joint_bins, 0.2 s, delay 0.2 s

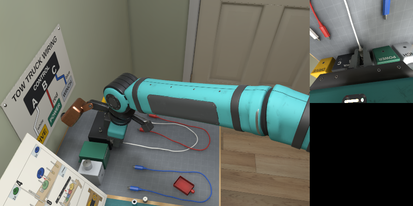R joints 47 13 98 5 59 -26, 585 -534 31, 16 -7 -98, 39 92 0, 11. Camera 600 22 780, -17 -67 -73, -97 24 0

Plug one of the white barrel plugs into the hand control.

128 128 128 128 128 128 61
